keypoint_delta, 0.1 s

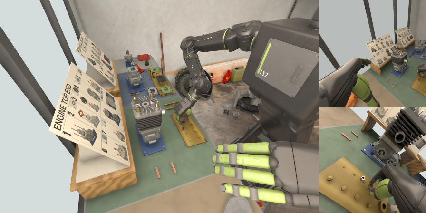R 96 590 560, 1 100 0, -93 1 -36, 0, tips 15 36 124, 16 58 126, 7 43 66, -10 40 58, -21 39 53. L 163 265 145, -19 86 47, 96 27 -10, 96, tips 8 30 114, 22 -117 119, 4 -118 124, -14 -119 117, -38 -123 85. Base. Camera 623, -3 65 76, 100 4 0

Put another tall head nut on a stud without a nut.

R499464501505500501497500498t502518494i503483494m500500498r500500500l500501499 Lt500500500i500500500r500500500l500499500 B500500500
